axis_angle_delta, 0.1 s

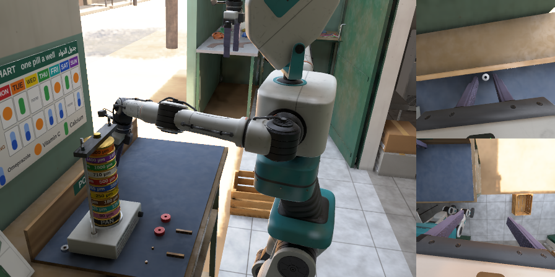R 373 -415 1279, 0 0 -100, 0 -100 0, 128. L 678 74 904, 27 5 -96, 16 -99 0, 44. Base. Camera -41 1078 1596, 29 -86 -43, -94 -33 3

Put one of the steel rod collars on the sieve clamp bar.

right position: 0.0 0.0 0.0
left position: 0.5 0.1 -1.5; rotation: 0.20 -0.98 -0.07 0.1
base: 0.0 0.0 0.0
